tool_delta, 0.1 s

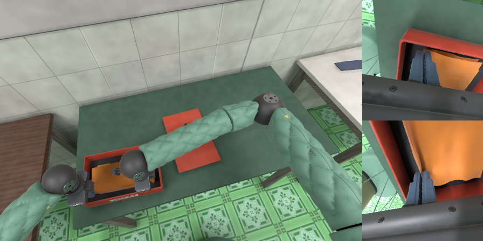R -157 744 191, 0 100 0, -21 0 98, 2. L -373 744 146, 0 100 0, -21 0 98, 2. Base. Camera 801, -2 84 55, 100 3 0

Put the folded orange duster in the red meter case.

R501500500499501500520 L500500500500500500501 B500500500
